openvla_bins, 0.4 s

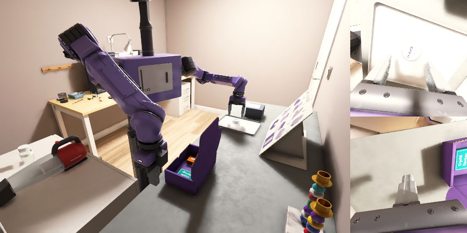R -64 196 538, 2 91 42, 52 -37 77, 0. L 401 -15 1158, 1 93 38, 87 18 -46, 72. Base. Camera 535, -2 -91 -41

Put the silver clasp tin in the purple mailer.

128 128 128 128 128 128 0 128 128 128 128 128 128 196 128 128 128
